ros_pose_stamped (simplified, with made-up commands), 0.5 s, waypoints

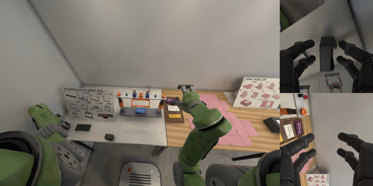R 458 -195 1250, 87 -1 -50, 50 2 87, 45, tips 18 -31 147, 18 31 147, -18 31 147, -18 -30 147. L 374 652 861, 0 0 -100, 50 87 0, 46, tips 19 31 147, 18 -31 147, -18 -31 147, -18 31 147. Base. Camera 109 8 1660, 63 4 -77, 7 -100 0
right_pose: {position: {x: 0.4580, y: -0.1951, z: 1.2501}, orientation: {x: 0.607, y: 0.618, z: 0.347, w: 0.360}}
right_gripper: {position: 0.0454}
right_thumb: {thumb_x: 0.0185, thumb_y: -0.0306, thumb_z: 0.1467}
right_index: {index_x: 0.0184, index_y: 0.0307, index_z: 0.1469}
right_middle: {middle_x: -0.0184, middle_y: 0.0306, middle_z: 0.1470}
right_ring: {ring_x: -0.0184, ring_y: -0.0302, ring_z: 0.1466}
left_pose: {position: {x: 0.3740, y: 0.6522, z: 0.8614}, orientation: {x: 0.257, y: 0.966, z: 0.000, w: 0.002}}
left_gripper: {position: 0.0463}
left_thumb: {thumb_x: 0.0185, thumb_y: 0.0312, thumb_z: 0.1465}
left_index: {index_x: 0.0184, index_y: -0.0311, index_z: 0.1466}
left_middle: {middle_x: -0.0184, middle_y: -0.0309, middle_z: 0.1471}
left_ring: {ring_x: -0.0184, ring_y: 0.0306, ring_z: 0.1469}
base: {forward: 0.0000, left: 0.0000, turn_left: 0.000}

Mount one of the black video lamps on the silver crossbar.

right_pose: {position: {x: 0.4579, y: -0.1952, z: 1.2500}, orientation: {x: 0.607, y: 0.618, z: 0.347, w: 0.359}}
right_gripper: {position: 0.0456}
right_thumb: {thumb_x: 0.0185, thumb_y: -0.0301, thumb_z: 0.1467}
right_index: {index_x: 0.0184, index_y: 0.0308, index_z: 0.1469}
right_middle: {middle_x: -0.0184, middle_y: 0.0310, middle_z: 0.1469}
right_ring: {ring_x: -0.0184, ring_y: -0.0303, ring_z: 0.1465}
left_pose: {position: {x: 0.3740, y: 0.6521, z: 0.8615}, orientation: {x: 0.258, y: 0.966, z: 0.000, w: 0.002}}
left_gripper: {position: 0.0122}
left_thumb: {thumb_x: 0.0185, thumb_y: 0.0176, thumb_z: 0.1465}
left_index: {index_x: 0.0184, index_y: -0.0178, index_z: 0.1467}
left_middle: {middle_x: -0.0184, middle_y: -0.0163, middle_z: 0.1471}
left_ring: {ring_x: -0.0184, ring_y: 0.0163, ring_z: 0.1469}
base: {forward: 0.0000, left: 0.0002, turn_left: 0.000}
